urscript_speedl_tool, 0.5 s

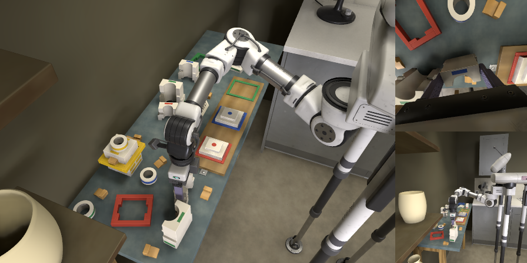R -45 762 486, 0 100 -1, 23 1 97, 80. Base. Camera 830, 0 74 67, 100 0 0

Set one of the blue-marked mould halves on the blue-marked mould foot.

speedl(in_tool([-0.004, 0.017, -0.042, 0.00, 0.00, -0.04]), a=5)
rq_move(103)
set_base([0.000, 0.000, 0.000])
